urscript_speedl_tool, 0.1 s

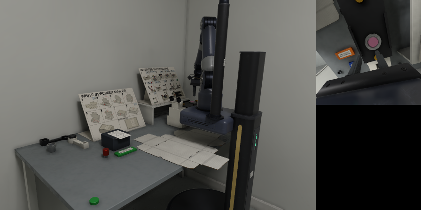R 308 296 1656, -1 100 0, -71 -1 70, 43. Base. Camera 1265, 0 22 97, 100 -2 0

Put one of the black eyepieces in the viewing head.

speedl(in_tool([-0.166, -0.165, -0.002, -0.05, 0.01, 0.13]), a=5)
rq_move(151)
set_base([0.000, 0.000, 0.00])
